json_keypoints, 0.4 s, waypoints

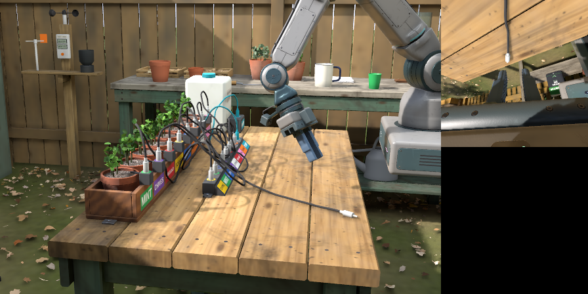R 359 266 133, -51 23 -83, -41 -91 0, 23. Base. Camera 325 1576 487, 20 -95 -25, -98 -21 1
{"arm": {"points": [420.4, 238.4, 232.4, 368.4, 285.2, 132.7, 350.6, 246.2, 132.8]}, "base": [0.0, 0.0, 0.000]}

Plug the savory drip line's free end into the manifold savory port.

{"arm": {"points": [367.7, 264.8, 124.8, 309.6, 329.6, 39.3, 285.8, 293.9, 39.3]}, "base": [0.1, 0.0, 0.000]}
